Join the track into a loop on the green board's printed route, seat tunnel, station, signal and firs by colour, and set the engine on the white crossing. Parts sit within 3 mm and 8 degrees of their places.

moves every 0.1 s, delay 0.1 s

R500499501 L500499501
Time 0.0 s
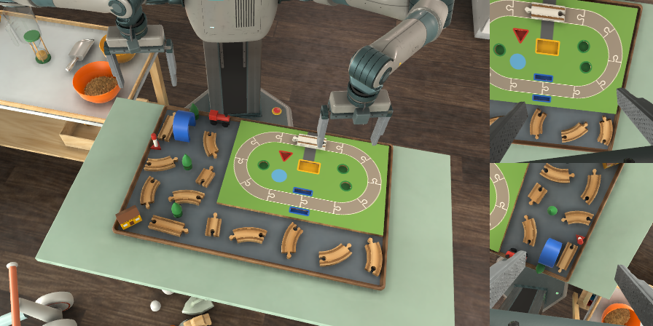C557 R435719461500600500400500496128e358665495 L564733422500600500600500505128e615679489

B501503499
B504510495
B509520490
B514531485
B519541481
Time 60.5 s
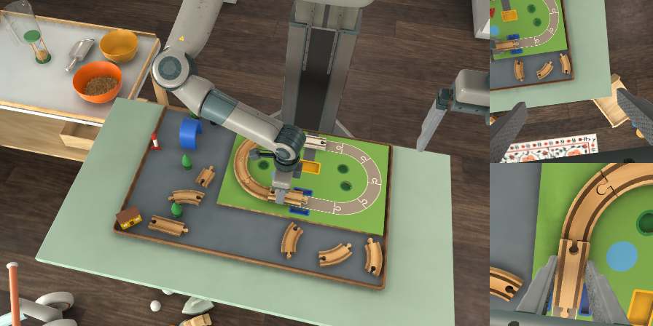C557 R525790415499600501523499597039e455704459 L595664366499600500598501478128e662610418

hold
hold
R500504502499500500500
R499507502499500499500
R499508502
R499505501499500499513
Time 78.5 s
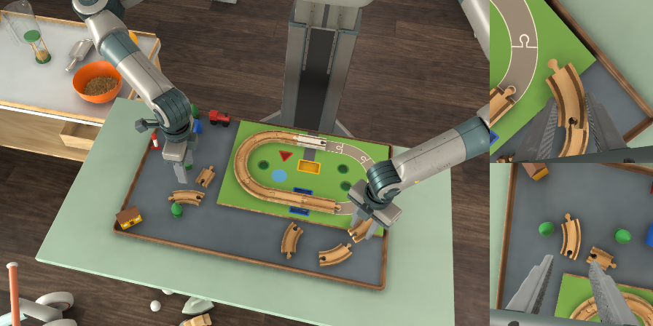C557 R458760417500600500516500599052e410675486 L578785389500600499556499417040e646670410

L487506551501545500500e488501497
L489511542501536500500
L493512529500524500500
L496510518500514500500
L499505508500507500500
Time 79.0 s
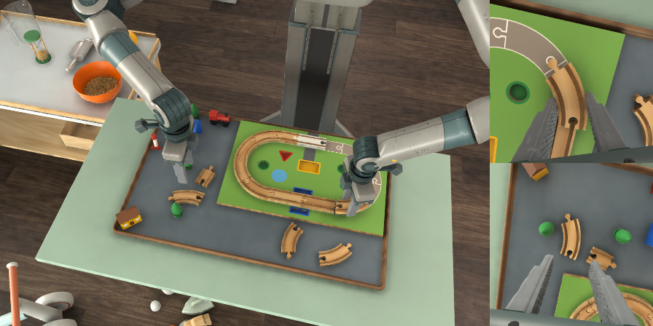C557 R458760417500600500516500599052e410675486 L573788405500600499510499400040e642672409

hold
hold
hold
L502500501500498501500
L503501502500497501500
L503503502500497501500
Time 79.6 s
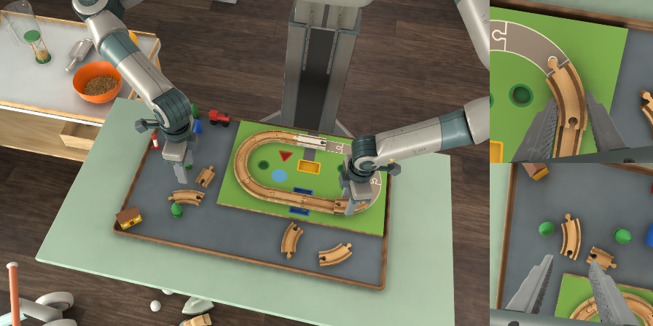C557 R458760417500600500516500599052e410675486 L573789406500600500509500400040e642672409

L502504501
hold
L500502501
L500500501
hold
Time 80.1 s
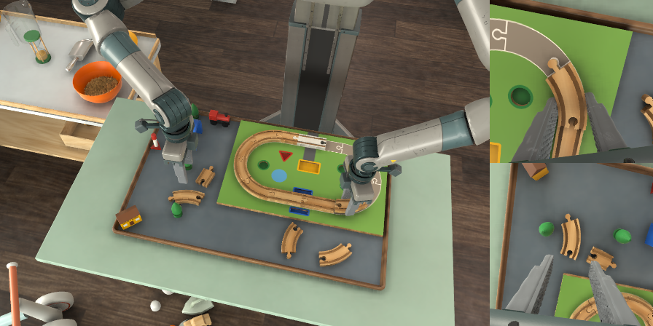C557 R458760417500600500516500599052e410675486 L573791406499600500510500401040e642673410

hold
L501503501
L501507501
L501508501
L500505501500500500512
hold
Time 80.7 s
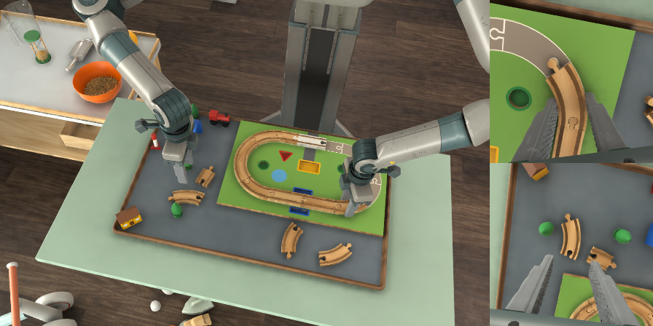C557 R458760417500600500516500599052e410675486 L573793406500600500510500401045e642675410

hold
hold
L501498500
L501495500
L500490498
L497484492500499500500
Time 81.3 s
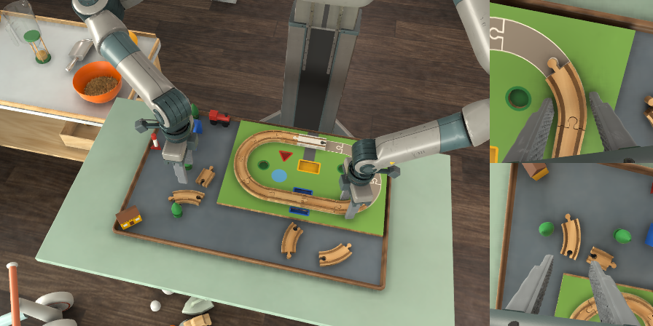C557 R458760417500600500516500599052e410675486 L573792406500600500510500401052e642674410

L493480482500497500504
L486483465500495500500e483488493
L479489449500493500500
L473495436500491500500
L471499432500491500500
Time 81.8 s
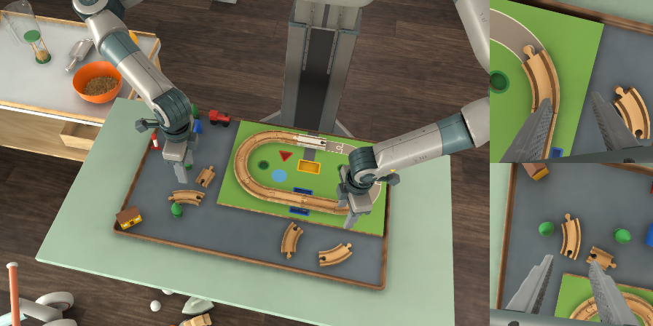C557 R458760417500600500516500599052e410675486 L567787391500600500517500402056e635671408

L473502436499491500500
L478506447499492500500
L485507463e465513502
L491507478499497500500
hold
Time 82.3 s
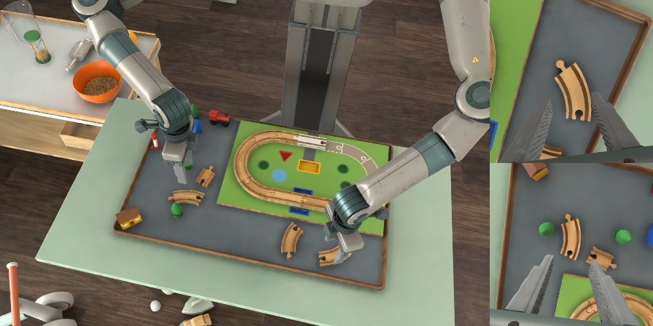C557 R458760417500600500516500599052e410675486 L558789370500600501527501404056e620676407

hold
hold
hold
L502503500
L502507500
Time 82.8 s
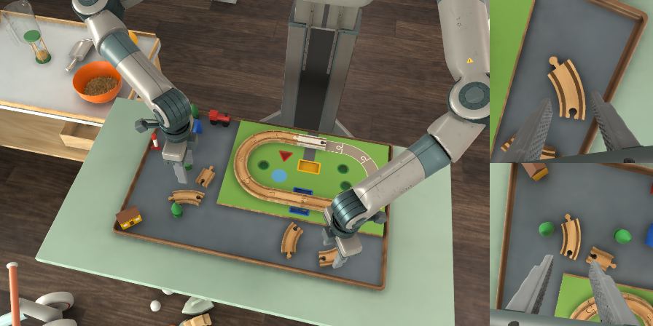C557 R458760417500600500516500599052e410675486 L558790369500600500527500404056e619676408

L501513501
L501516501
L501515501
L501510501
L501504501499499500500
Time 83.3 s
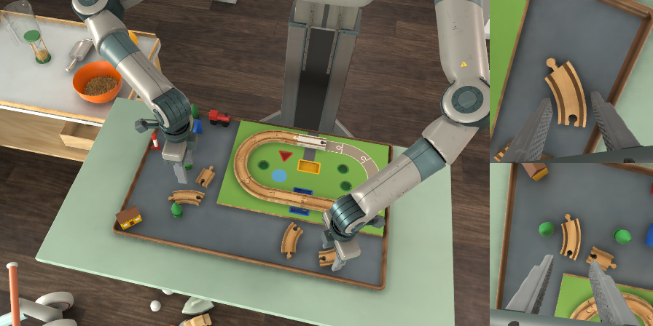C557 R458760417500600500516500599052e410675486 L558796368500600500528500404056e617681409

L501501501499499500460
L501500501500500500460
L501499501500500500460
hold
hold
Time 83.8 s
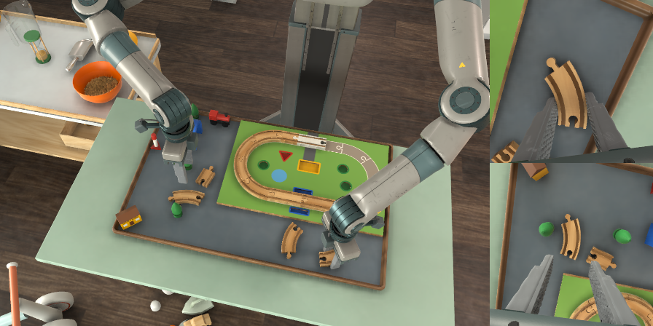C557 R458760417500600500516500599052e410675486 L558796368500600500528500404040e617681409

L503495503500499500500
L506489507500498500500
L513477517500494500500
L521468529500490500500e537472493
L532469543500485500500e549471495
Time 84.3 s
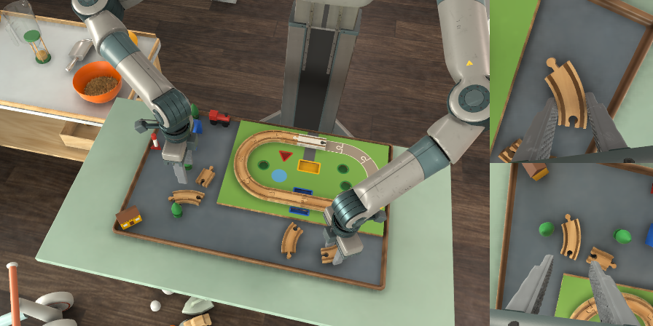C557 R458760417500600500516500599052e410675486 L561790373500600499533499406040e624676408

L540477554501481501500e555477500
L546488562501479500500e557487506
L548495565501477500500e556495511
L548499566501477500500e554501515
L546502564501478500500e550507518
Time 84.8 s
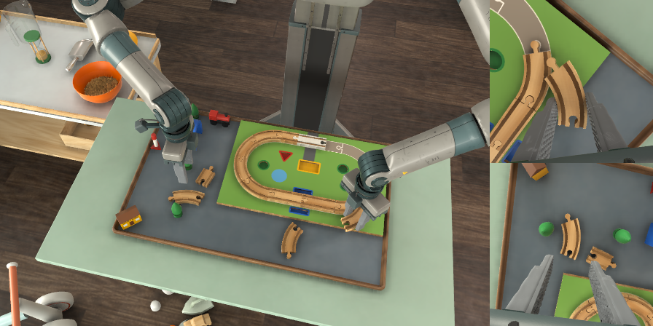C557 R458760417500600500516500599052e410675486 L579785397500600499560499420040e648669410

L540506556501481500500e542510518
L533511547501484500500e532514517
L522512532501489500500e520512512
L514510520501493500500e511510508
L506506509e503505503
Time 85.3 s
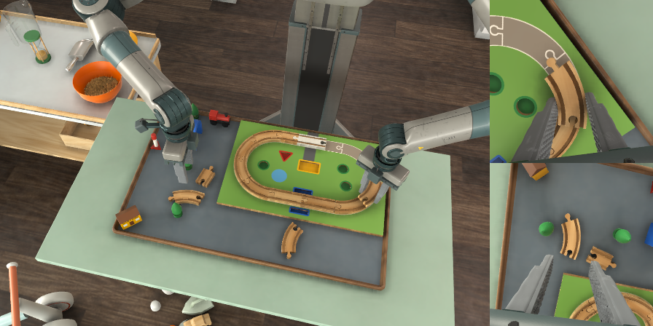C557 R458760417500600500516500599052e410675486 L591788415500600500575500434040e661674417

Le501502501
hold
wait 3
L500499501
L500501501499499501500
L500503502
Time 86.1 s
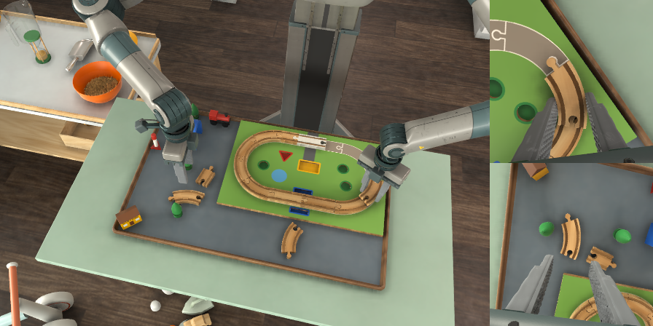C557 R458760417500600500516500599052e410675486 L591789416500600500576500435040e662674417

L501504502
L501502501500500500500
hold
hold
L500499501
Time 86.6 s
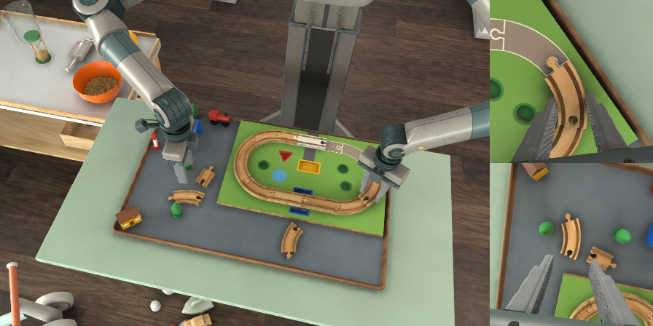C557 R458760417500600500516500599052e410675486 L591791416500600500576500436040e662675418

hold
L500501501
L500505501
L500508501500501500500
L500507501
L500504501500501500512
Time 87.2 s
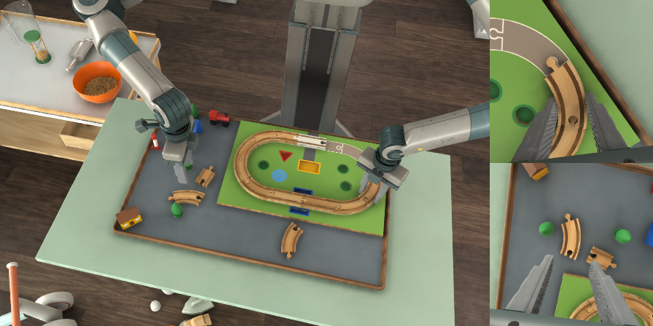C557 R458760417500600500516500599052e410675486 L591793416500600500576500435040e661677418

L500501501500500500500
hold
hold
L500496500
L500492500
L495486498
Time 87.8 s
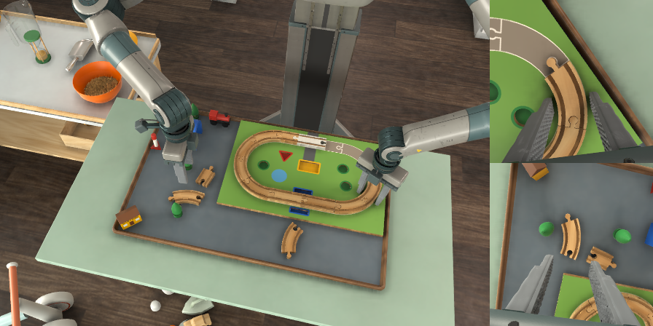C557 R458760417500600500516500599052e410675486 L591793416500600500576500435052e661676418

L488481495500499500500
L475481488500497500504e478492488
L459486480500495500500e462495483
L444492473500493500500
L434497469500492500500
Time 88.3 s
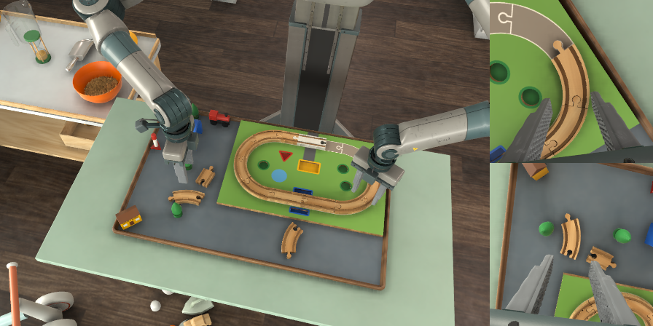C557 R458760417500600500516500599052e410675486 L582787411500600500578500438056e652674413

L429498466500491500500
L427498465500491500500
L428498465499491500500e427509493
L429499466499492500500e426508497
L434501468499492500500e429509502
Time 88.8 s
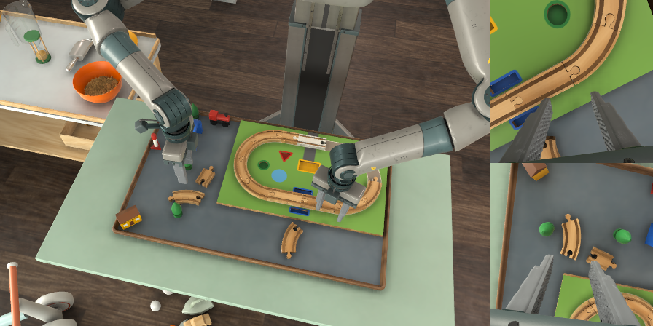C557 R458760417500600500516500599052e410675486 L553786396500600501586500448056e623678408

L442505472499493501500e435513506
L456507479499495501500
L473508487499497501500
L487505493
hold
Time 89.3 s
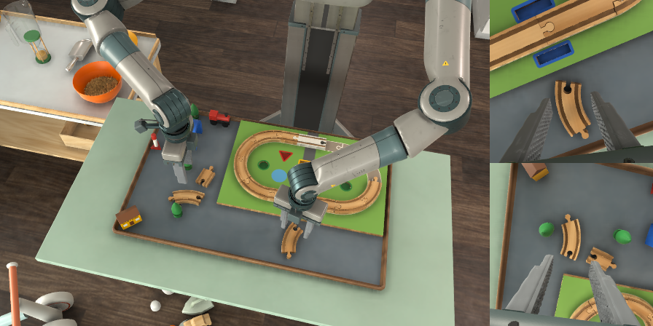C557 R458760417500600500516500599052e410675486 L532789386500600501589500455056e603682410

hold
hold
L501500501499500500500
hold
hold
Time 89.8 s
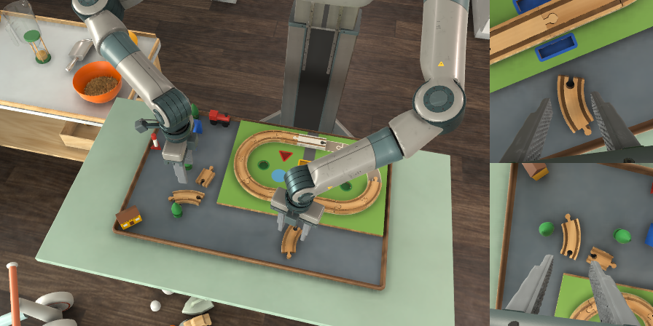C557 R458760417500600500516500599052e410675486 L532789385500600500590500455056e603682410

L501503501
L501507501
L501513501
L501515501
L501514501
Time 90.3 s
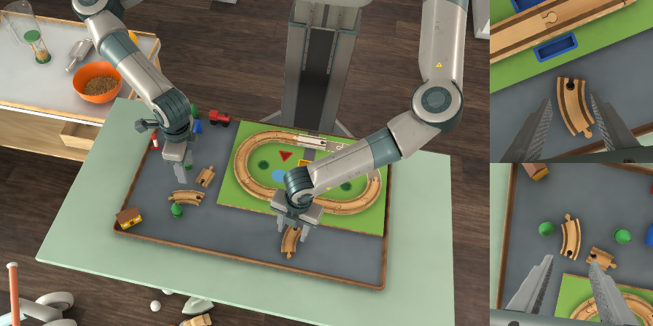C557 R458760417500600500516500599052e410675486 L532793385500600500589500455056e602685412

L501510501
hold
L501501500500499500460
L501499501500500500460
L501499501500500500460
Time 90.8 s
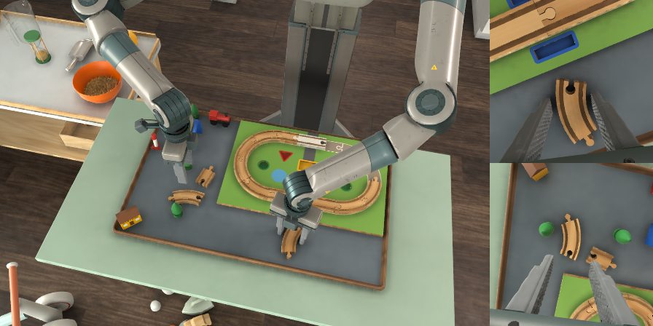C557 R458760417500600500516500599052e410675486 L532796385500600500590500456040e601687413

L501499501500500500490
L501498501500500500490
L502494502500501500490
L504488503500504500500
L512477509500512500500
L522469515500522500500e530476487
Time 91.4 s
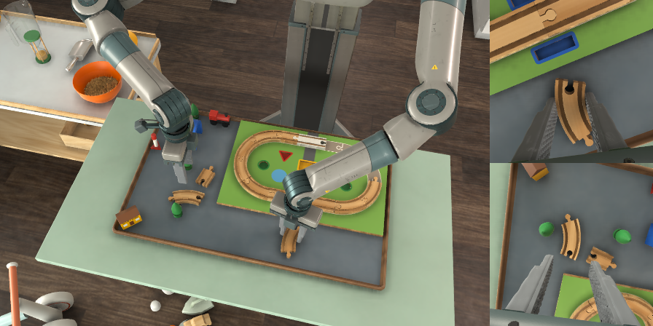C557 R458760417500600500516500599052e410675486 L532794386500600500589500454040e603685411

L535470525500537500500e542473486
L545477533501548500500e547473488
L553488539501556500500e549478492
L555495541501560500500e547481495
L556498542501561499500e545484498
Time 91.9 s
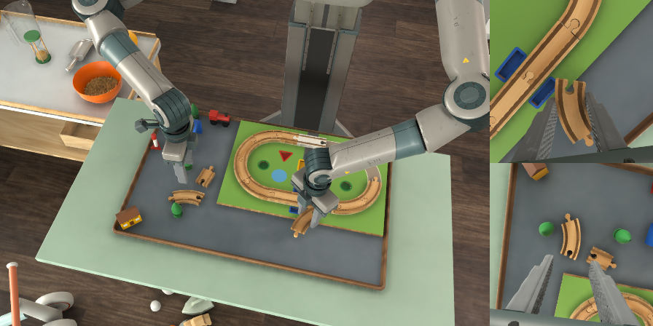C557 R458760417500600500516500599052e410675486 L547785397500600499548499412040e623674407

L556499542501562499500e541483499
L556499541501561499500e538481500
L557500542501561499500e541488504
L557500542501561499500e546496509
L556500542501561499500e551504514
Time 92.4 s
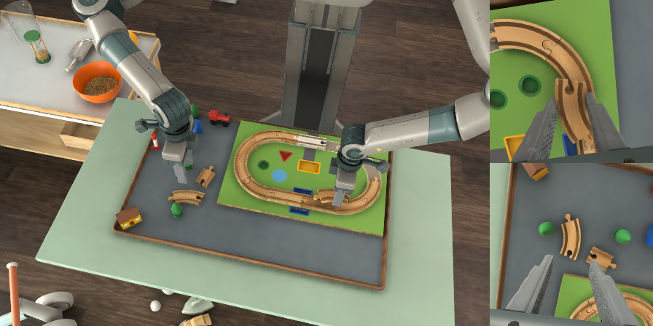C557 R458760417500600500516500599052e410675486 L570785414500600499461499408040e641668408

L555500542501561500500e555509519
L553502541500560500500e555513523
L549506537500555500500e551516525
L542511531500547500500e541515523
L529512522500533499500e528515518
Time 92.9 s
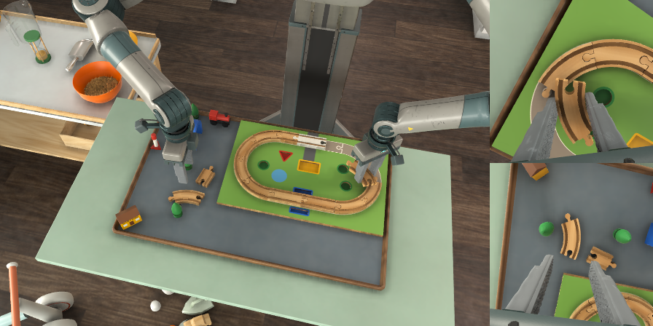C557 R458760417500600500516500599052e410675486 L592786431499600499405499468040e663673418

L518510513500520499500e516511512
hold
L503502503
L501500502500501500500
hold
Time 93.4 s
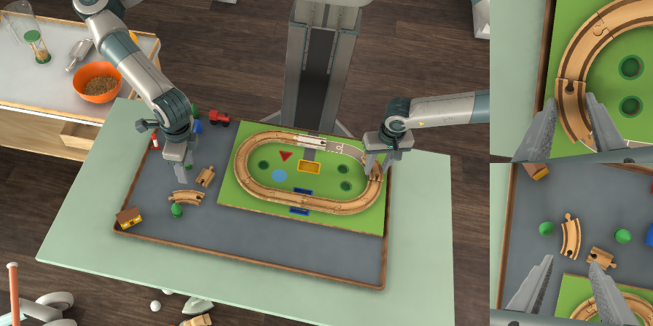C557 R458760417500600500516500599052e410675486 L598789436500600500400500492040e667676421

L500499501
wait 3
L500500500
hold
hold
L500499501
hold
hold
L500499501500500501500
L500500501
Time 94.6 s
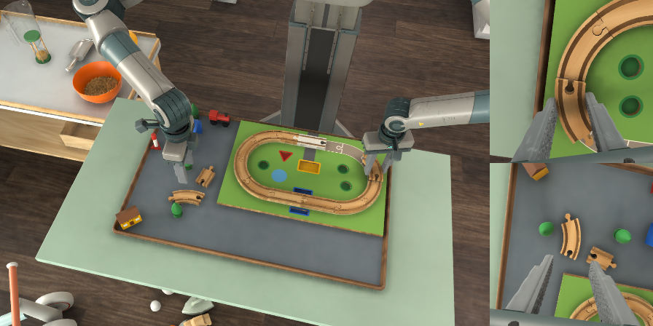C557 R458760417500600500516500599052e410675486 L598789436500600500400500492040e667676421

L500502501501500501500
L500504501
L501504501
hold
hold
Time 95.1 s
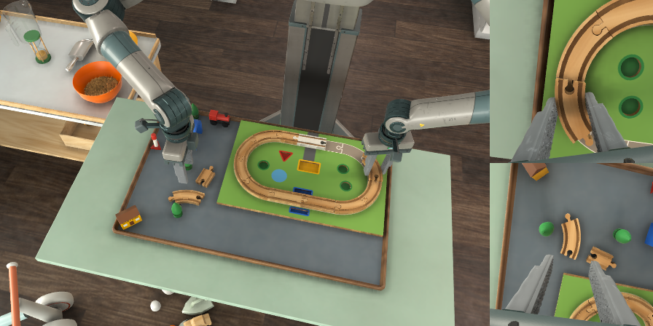C557 R458760417500600500516500599052e410675486 L598790436499600500400499492040e667676421

L501500501
L501499501
hold
L501499502
L501500502
L501502502
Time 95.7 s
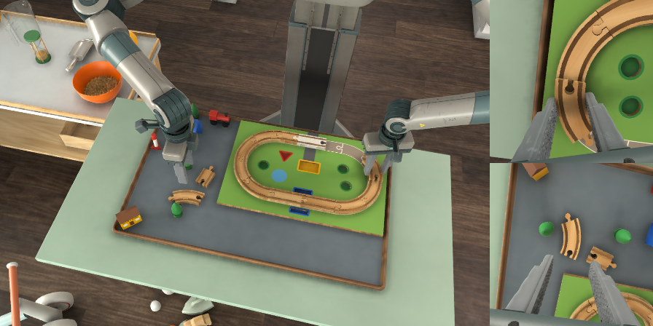C557 R458760417500600500516500599052e410675486 L598790436499600501400499492040e668676421

L501502501
hold
hold
hold
R501501501 L500503501
R501504501500500500504 L499507500501500500500
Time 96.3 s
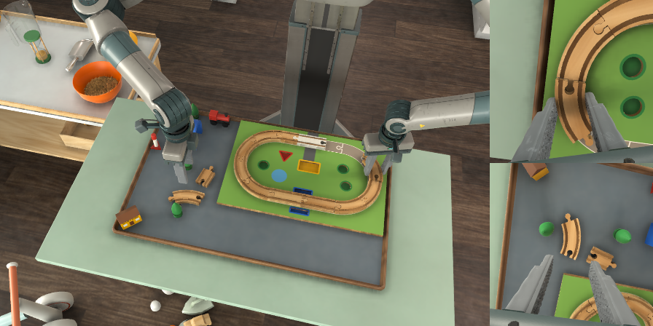C557 R458760417500600500516500599052e410675486 L598791436499600501400499492040e667677421

R501512501 L499508500
R500521501 L500505500501500500512
R500534501 L500502501
R500544501
R501551501
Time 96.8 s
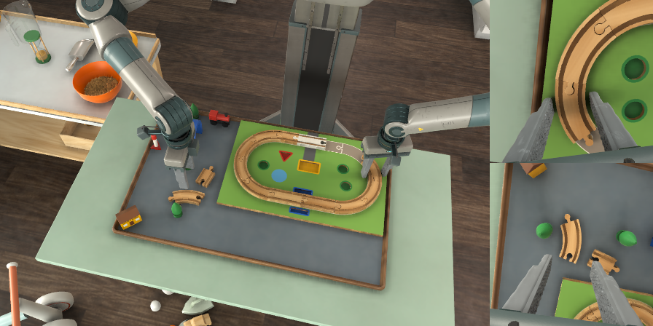C557 R458770417500600500516500599056e412679485 L598793436499600502400500492052e666678421

R501551500
R500545501 L501497500
R501536501 L502492500
R500523501 L508479496
R501513501 L516466491499500500500
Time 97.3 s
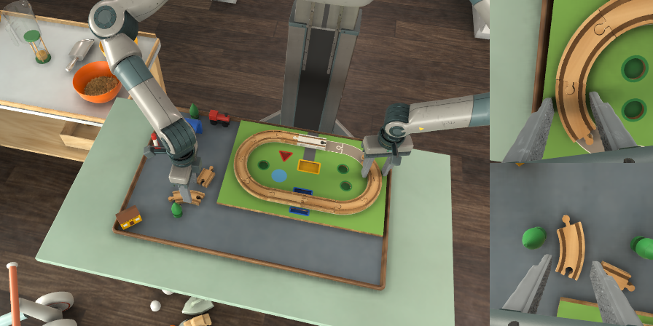C557 R458788417500600500516500599056e417688484 L598791435499600502400500492052e668676421

L530449481
L543438473e553452523
L554435465e562448534
L561439461500500499500e561452541
L564453459
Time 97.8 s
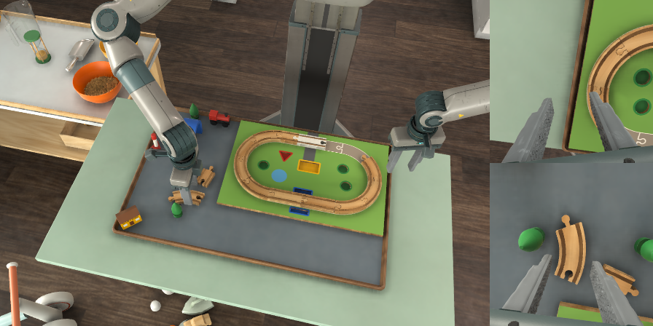C557 R458789417500600500516500599056e417689484 L616768424499600501400499492052e689657432

L563468459
L555483464
L545492470499500500500
L531497480
L519499489
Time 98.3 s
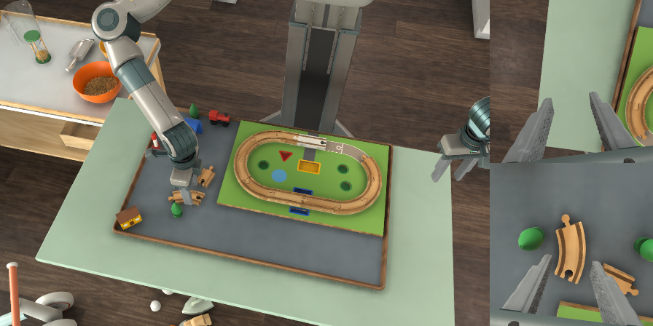C557 R458789417500600500516500599056e417689484 L638760410499600501400499492052e702649446

R500500501500499500500
L502499499
L500499500
R499499501
hold
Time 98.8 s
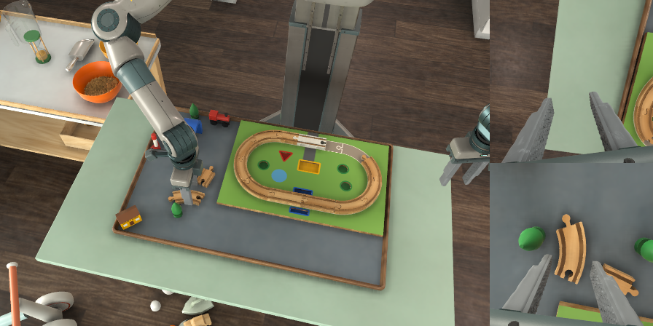C557 R458790417500600500515500599056e417689484 L640760408500600500400500492052e703649447

hold
R500499501
hold
L499499502
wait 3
R499503501
R499507502
R499513502
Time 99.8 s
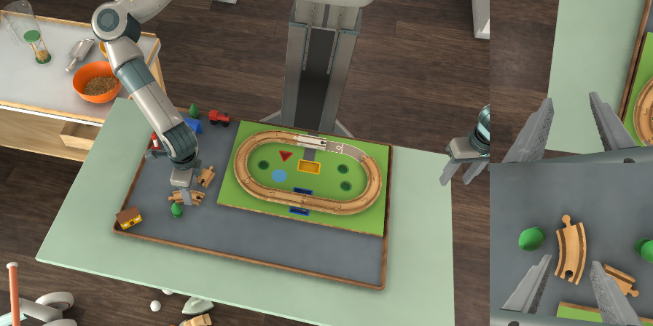C557 R458790417500600500516500599056e417690484 L640760409500600500400500492052e703649447

R499516502
R499515501
R500510501
R500505500
R500502501500501500460
